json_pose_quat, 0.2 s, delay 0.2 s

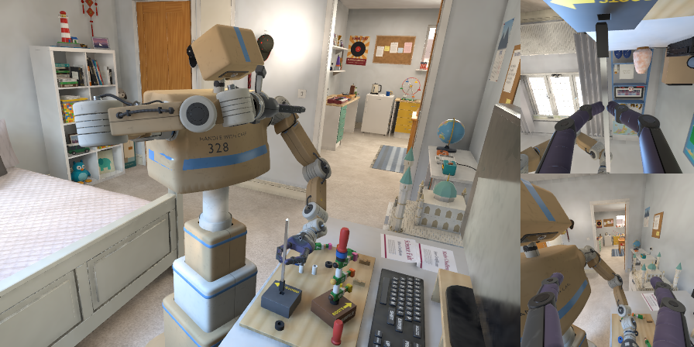R 334 -61 1355, -42 90 -7, 91 41 -9, 126, tips 0 -74 146, 0 74 147. L 389 -26 895, 27 -96 0, 96 27 0, 1, tips 0 7 145, 0 -11 146. Base. Camera 939 -695 1464, -67 66 -33, 69 72 5
{"right": {"position": [0.334, -0.061, 1.355], "rotation": [0.592, -0.422, -0.597, -0.339], "gripper": 0.126, "thumb": [0.000, -0.074, 0.146], "index": [0.000, 0.074, 0.147]}, "left": {"position": [0.389, -0.026, 0.895], "rotation": [0.563, 0.426, 0.565, -0.427], "gripper": 0.001, "thumb": [0.000, 0.007, 0.145], "index": [0.000, -0.011, 0.146]}, "base": [0.000, 0.000, 0.000]}

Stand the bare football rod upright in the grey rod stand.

{"right": {"rotation": [0.592, -0.422, -0.597, -0.338]}, "left": {"position": [0.391, -0.026, 0.885], "rotation": [0.562, 0.427, 0.564, -0.429], "gripper": 0.000, "thumb": [0.000, -0.020, 0.128], "index": [0.000, 0.030, 0.116]}}
